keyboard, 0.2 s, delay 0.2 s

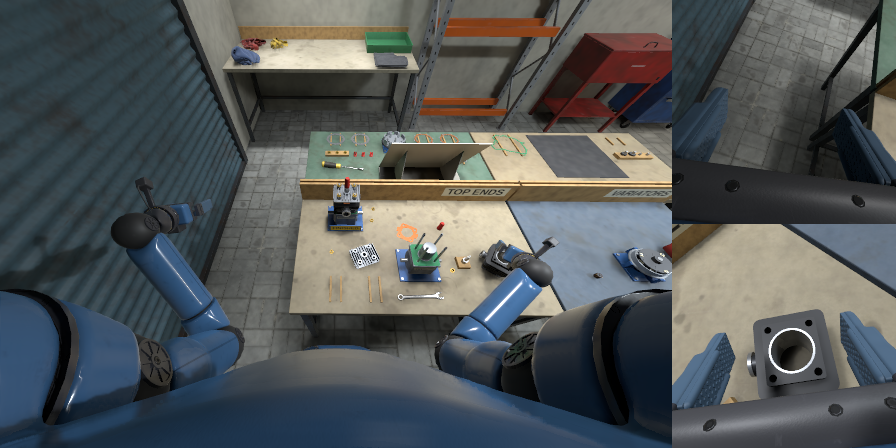R 635 715 363, 47 64 61, 79 0 -61, 94. L -437 528 420, -12 62 78, 99 0 15, 94. Base. Head 0 56. Camera 852, 0 83 56, 100 0 0

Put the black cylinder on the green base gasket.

R> d3 f22 w4
